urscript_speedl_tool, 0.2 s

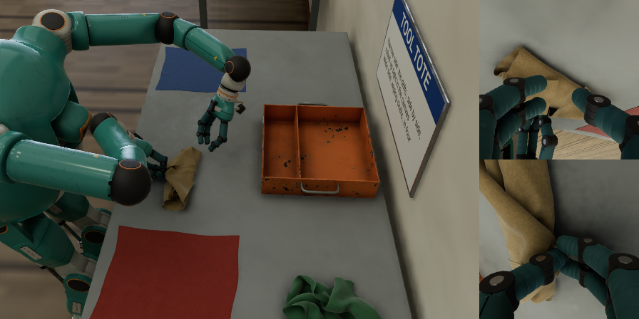R -225 994 934, 53 84 13, -85 51 13, 0, tips 0 -1 144, 12 6 146, -12 7 146. L -91 941 995, -36 87 -33, 55 -8 -83, 23, tips 0 20 145, 12 -19 147, -12 -19 147. Base. Camera 1022, 0 71 70, 100 0 0

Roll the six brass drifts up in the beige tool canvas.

speedl(in_tool([0.000, 0.000, 0.000, 0.00, 0.00, 0.00]), a=5) # right
rq_move(254) # right
set_thumb([0.000, 0.000, 0.000]) # right
set_index([0.000, 0.000, 0.000]) # right
set_middle([0.000, 0.000, 0.000]) # right
speedl(in_tool([-0.035, -0.010, 0.020, 0.30, 0.14, 0.54]), a=5) # left
rq_move(210) # left
set_thumb([0.000, 0.000, 0.000]) # left
set_index([0.000, 0.000, 0.000]) # left
set_middle([0.000, 0.000, 0.000]) # left
set_base([0.000, 0.000, 0.00])
